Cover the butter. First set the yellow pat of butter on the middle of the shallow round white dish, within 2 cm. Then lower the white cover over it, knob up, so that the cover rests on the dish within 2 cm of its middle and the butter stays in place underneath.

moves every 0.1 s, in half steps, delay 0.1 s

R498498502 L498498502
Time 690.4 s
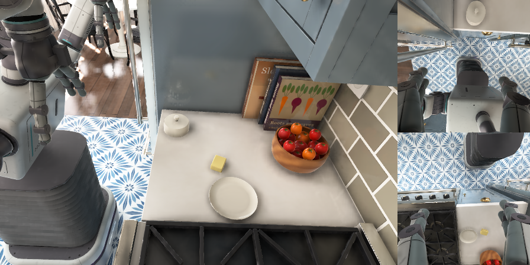C542 R439576345500600500501500600126t500425646i512574647m488574647e367555297 L437572438500600500499500400126t500575645i512426647m488426647e406559516

R507504505500492496500t500506500i500494500m500494500
R521512509501482492500t500512500i500489500m500489500
R544528517501474488500t500511500i500489500m500489500
R567542524501472488500t500509499i500490499m500490499
R580550529503470488500t500507500i500489500m500489500e558506499 L498498500
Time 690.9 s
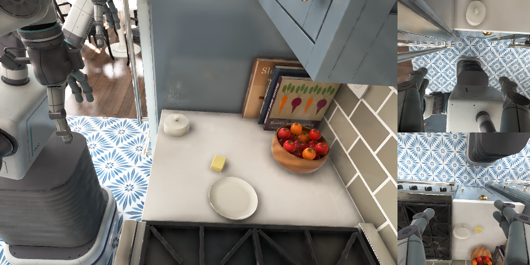C542 R446581348506600501488500599109t500437646i512562647m488562647e369556297 L437572438500600500499500400126t500575645i512426647m488426647e406559516

R588554530503470488500t500506500i500489500m500489500e575520491
R588554528504472485500t500506500i500488500m500488500e575522491
R588556530505472487500t500506500i500489500m500489500e578528493
R584550530506472487500t500507500i500489500m500489500e574528495
R586552528506472487500t500508500i500495500m500495500e571528501
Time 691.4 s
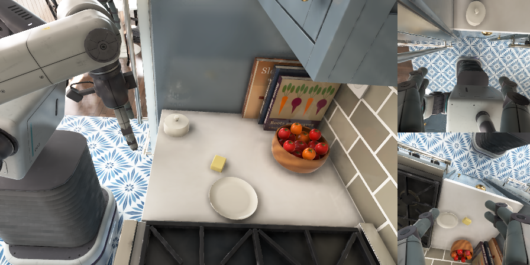C542 R470595355515599506463500593082t500446646i512545647m488545647e386560296 L438572438500600500499500400126t500575645i512426647m488426647e406559516

R588554528506470487500t500509500i500496500m500496500e565522508
R588554530506470487500t500509500e564522512
R586552530506472487500t500501500i500495500m500495500e564526514
R586554528508472487500t500512498i500487498m500487498
R588554528509472489500t500503500i500500499m500500499
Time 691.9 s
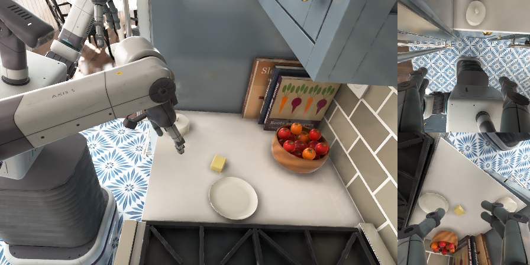C542 R493610363522596517440500580066t500456646i512539647m488539647e403566297 L437572438500600500499500400126t500575645i512426647m488426647e405559516

R588552528509472489500i500504500m500504500
R588554530509472489500
R588556530511470491500
R580560530511470491500i500501500m500501500
R573564533511472491500e575580521
